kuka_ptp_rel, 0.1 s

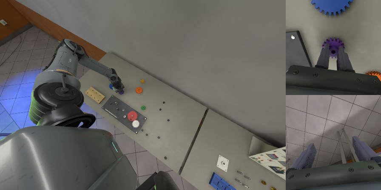R joints -37 90 -57 119 5 -28 88, 20 -440 95, 0 0 -100, 0 100 0, 94. L joints 39 73 -103 89 -27 -13 14, 237 495 23, 0 0 -100, 100 5 0, 22. Torso joints 622. Base. Head 54 69. Camera 193 45 929, 21 29 -93, 81 -59 0

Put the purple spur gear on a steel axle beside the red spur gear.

L: PTP_REL {A1 0.13, A2 0.28, A3 0.10, A4 0.37, A5 -0.22, A6 -0.09, A7 0.02}
L: GRIP(0.1)
